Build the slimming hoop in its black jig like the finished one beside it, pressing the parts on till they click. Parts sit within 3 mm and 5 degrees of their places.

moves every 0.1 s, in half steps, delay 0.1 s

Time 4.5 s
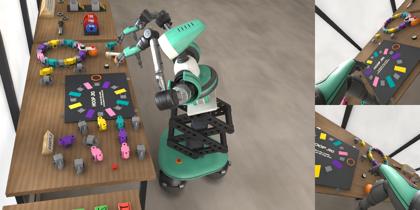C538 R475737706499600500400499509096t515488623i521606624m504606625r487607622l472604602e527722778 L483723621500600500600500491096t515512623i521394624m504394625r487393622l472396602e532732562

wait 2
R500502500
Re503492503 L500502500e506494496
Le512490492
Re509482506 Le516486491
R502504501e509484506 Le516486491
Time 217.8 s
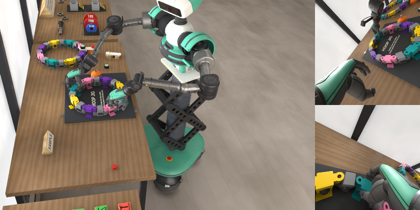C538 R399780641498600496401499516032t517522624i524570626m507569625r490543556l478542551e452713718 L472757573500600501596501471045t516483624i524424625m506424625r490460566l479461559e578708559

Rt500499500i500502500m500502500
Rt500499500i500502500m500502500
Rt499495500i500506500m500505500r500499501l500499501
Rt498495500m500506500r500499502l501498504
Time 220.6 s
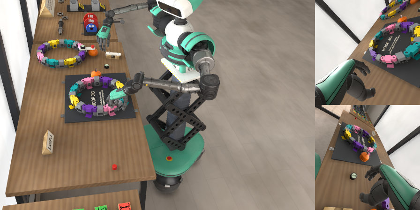C538 R434764745499600499471499404046t516517624i524577626m506578626r490540566l479539560e512707803 L472757573499600501596501471045t516483624i524424625m506424625r490460566l479461559e578709559

R532538599500460500500
R520550564503474499500
R510552530503488499500
R503536510
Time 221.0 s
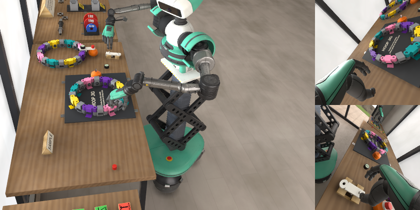C538 R440772762499600500495500400046t516517624i524577626m506578626r490540566l479539560e518708804 L472757573499600501596501471045t516483624i524424625m506424625r490460566l479461559e578709559

hold
hold
hold
hold
hold
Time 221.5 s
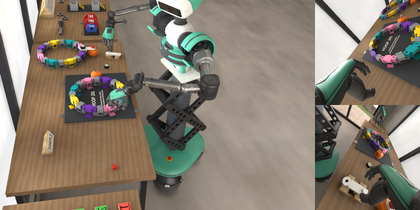C538 R440776762499600500496500400046t516517624i524577626m506578626r490540566l479539560e517708804 L472757573499600501596501471045t516483624i524424625m506424625r490460566l479461559e578709559

hold
R513514501
R525528501499500497500
R525536501
R515534500
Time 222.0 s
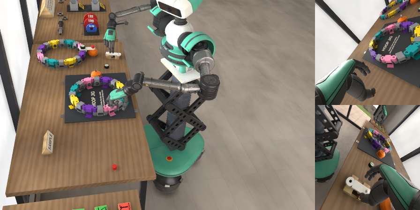C538 R444780763500600500495500400046t516517624i524577626m506578626r490540566l479539560e518708804 L472757573499600501596501471045t516483624i524424625m506424625r490460566l479461559e578709559

R508534501
R504532501e494508500
R502520501e498508499
hold
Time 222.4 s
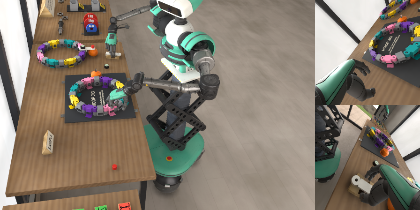C538 R445786763501600500496500400046t516517624i524577626m506578626r490540566l479539560e518709804 L472757573499600501596501471045t516483624i524424625m506424625r490460566l479461559e578708559

hold
Rt499503500i500497500m500497500
Rt499508500i500491500m500491500
Rt499512500i500488500m500488500
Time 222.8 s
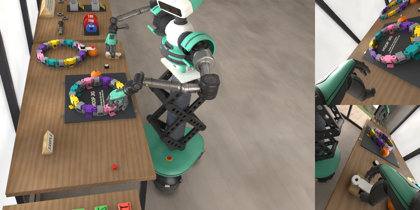C538 R445787763500600500496500400042t515518624i524576626m506576626r490540566l479539560e518709804 L472757573500600501596501471045t516483624i524424625m506424625r490460566l479461559e578708559

Rt500511500i500487500m500487500
Rt500511500i500488500m500488500
Rt501502499i500499499m500499499
Rt501510497i499498498m500498497r500501498l500500498
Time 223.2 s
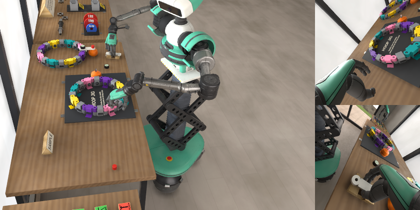C538 R445786762500600500496500400024t515525626i524564627m506564627r490540566l479539560e518709804 L472757573499600501596501471045t516483624i524424625m506424625r490460566l479461559e578708559

Rt502518494i499495497m500495496r500500497l501500497
Rt502518495i499493498m500493497r500500497
Ri499490498m499491497r500500497l501501497
Rm499490497r500500497
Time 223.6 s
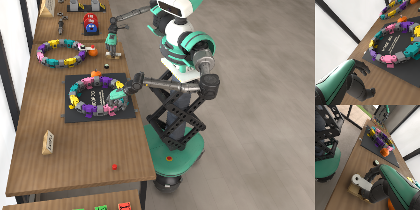C538 R445787763500600500496500400023t515528624i524566625m507566625r490540563l479539557e518709804 L472757573499600501596501471045t516483624i524424625m506424625r490460566l479461559e578708559

Rr500500497l501500498
Rt501517495m500491497r500500497l500500498
R500496500
R500476500r500501497l500500498
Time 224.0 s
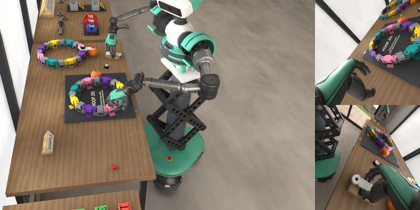C538 R445787763500600500496500400023t515527624i524565626m506565625r490540560l479540554e518709804 L472757573499600501596501471045t516483624i524424625m506424625r490460566l479461559e578708559

R499448497500498500500
R499416487500492500500l500501498
R495400470500480500500
R487420435500458500500r499501499
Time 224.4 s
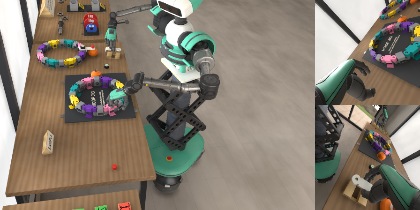C538 R444774761500600500500500400023t515527624i524565626m507565626r490541557l479540552e520708804 L472757573499600501596501471045t516483624i524424625m506424625r490460566l479461559e578708559

R477452401501438498500
R471480381501428498500r500501499l500501499
R471494377500424500500
R473500378498424499500
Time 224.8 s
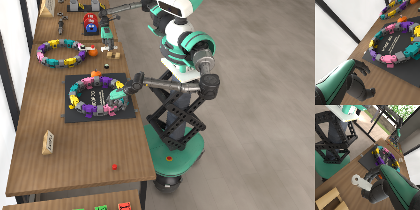C538 R439765740501600500543500410023t515527624i524565626m507565626r490542556l478541551e501705800 L472757573500600501596501471045t516483624i524424625m506424625r490460566l479461559e578708559

R473498378498424499500
R474498376500424500500
R472498373500424500500e380484373
R472500375500422500500e397484358
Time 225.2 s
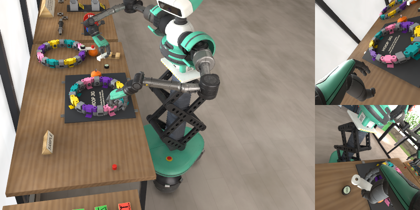C538 R434764714501600501585499447023t515527624i524565626m507565626r490542556l478542551e472702782 L472757573500600501596501471045t516483624i524424625m506424625r490460566l479461559e578708559

R472498375500422500500e415488344
R474502376500424500500
R475504383500430500500
R481516411499446502500
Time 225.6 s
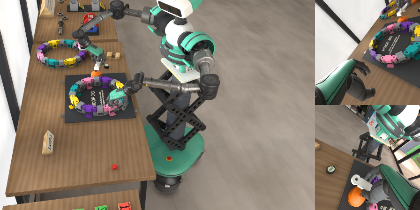C538 R428765687502600502600498500023t515527624i524565626m507565626r490542556l478542551e453700750 L472757573500600501596501471045t516483624i524424625m506424625r490460566l479461559e578708559

R490526444499466502500
R494522476499484502500
hold
hold
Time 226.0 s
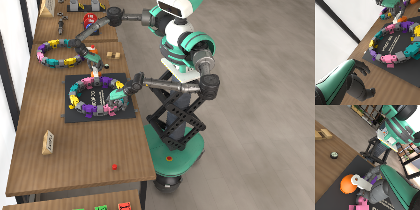C538 R425769677501600502597498522023t515527624i524565626m507565626r490542556l478542551e450704730 L472757573500600501596501471045t516483624i524424625m506424625r490460566l479461559e578708559

R502500501
hold
hold
hold
hold
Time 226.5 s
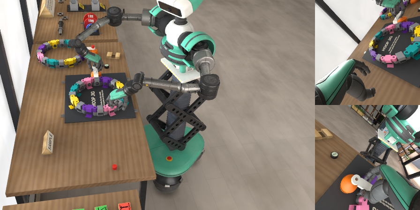C538 R426769677501600502598499522023t515527624i524565626m507565626r490542556l478542551e450704730 L472757573500600501596501471045t516483624i524424625m506424625r490460566l479461559e578708559

R504502501501502498500
R507504503
R507506503501502498500
R504508501
R500510500
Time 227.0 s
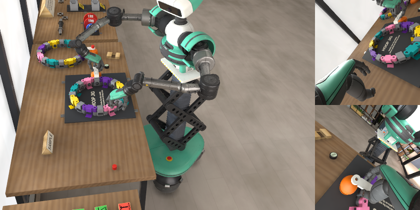C538 R427770677502600502598498521023t515527624i524565626m507565626r490542556l478542551e450704731 L472757573500600501596501471045t516483624i524424625m506424625r490460566l479461559e578708559

R500510500
R500510500t503517495i498491497r499501500
R500508500
R500508500
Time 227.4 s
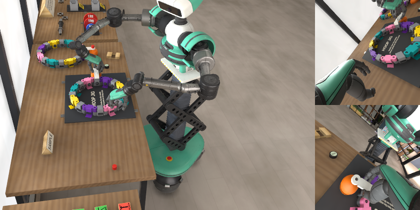C538 R427772677502600503598497521023t515527624i524565626m507565626r490542556l478542551e450705730 L472757573499600501596501471045t516483624i524424625m506424625r490460566l479461559e578708559

R500508500
R500508500e500498496
R500508500e501496498
R500508500
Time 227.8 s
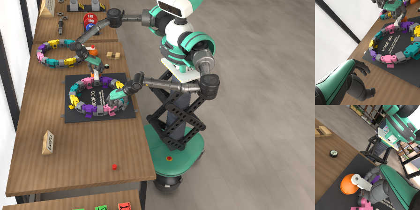C538 R427774677502600503598497521023t516527624i523565625m507565625r490543556l478542551e450706730 L472757573499600501596501471045t516483624i524424625m506424625r490460566l479461559e578708559

R502508501
R502508501t501517495m499492497
R500508500
R500508500
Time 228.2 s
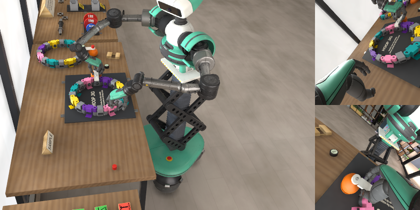C538 R427776677502600503598497521023t516527624i523565625m506565625r490543556l478542551e450706729 L472757573499600501596501471045t516483624i524424625m506424625r490460566l479461559e578708559

R500506500
R500506500
hold
R500500500
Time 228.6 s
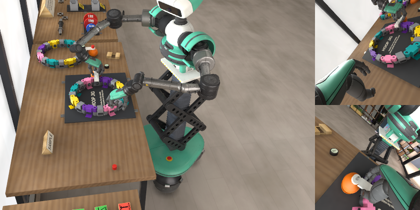C538 R427777677502600502598497521023t516527624i523565625m506565625r490543556l478542551e450707729 L472757573499600501596501471045t516483624i524424625m506424625r490460566l479461559e578708559

hold
hold
Rt500517495
hold
hold
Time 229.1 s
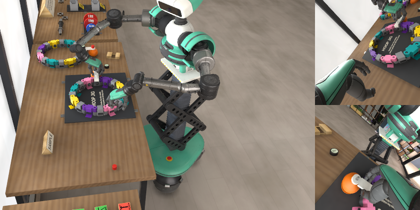C538 R427777677502600502598497521023t515527624i523565625m506565625r490543556l478542551e450707729 L472757573499600501596501471045t516483624i524424625m506424625r490460566l479461559e578708559

Rt500514496i500492498m500493498
Rt500506499i500497499m500497499
R499500502t500499500i500501500m500501500
hold
Rt500499500i499502500m500502500
Rt500498500i500502500m500502500
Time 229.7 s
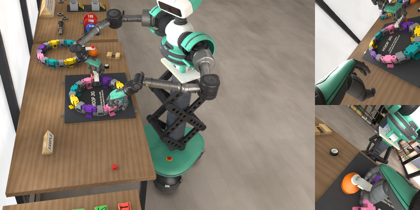C538 R426777677502600502598497521027t515525624i523568626m506567626r490543556l478542551e450707729 L472757573499600501596501471045t516483624i524424625m506424625r490460566l479461559e578708559

Rt500496500i500505500m500505500
Rt500495500i500505500m500505500r500498504l500499501
Rt500497500r500499504l501498505
Rr500498507l500499504
R502498501l501499506 L501500498t499499500i500501500m500501500
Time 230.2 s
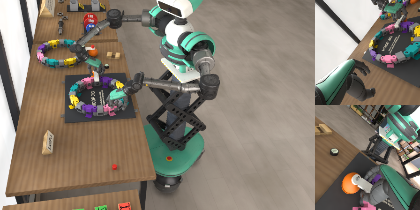C538 R426777677502600502598497521036t515521624i523572626m506572626r490541559l478540552e450707729 L472757573499600501596501471045t516483624i524424625m506424625r490460566l479461559e578708559

R502478501r500499505 L501500481500492500500t500495500i500502500m500502500
R499450502500502500500r500500502l501499504 L503504458500482500500t499499500i500501500m500501500
R500422515500516500500r500500502 L507506428500470500500
R503408536500534500500e505460571 L508510404500462500500
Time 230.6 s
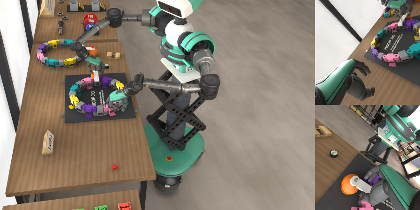C538 R426772678502600502598498520037t515521624i523573626m506573626r490540565l479539559e450705730 L472757569500600501597501477040t515480624i524425625m506425625r490460566l479461559e579708559

R504424562500556500500e513466604 L510510392500456500500
R505456579499572497500e528482627 L510510388498454499500
R505486590499580497500e543498637 L508512387498452499500
R505494590501584498500e557506634 L508510387498452499500
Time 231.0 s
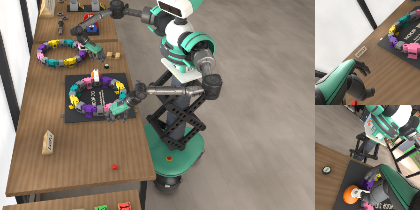C538 R427758689502600501599498483037t515521624i523573626m506573626r490540566l479539560e453699751 L474760547500600501600500507042t515482624i524425625m506425625r490460566l479461559e581708560

R506500588501584498500e571508627 L510512386498452499500
R506498588500584500500 L509510385498452499500
R506500588500582500500 L509514385498454499500
R506502588500582500500 L508518387498454499500
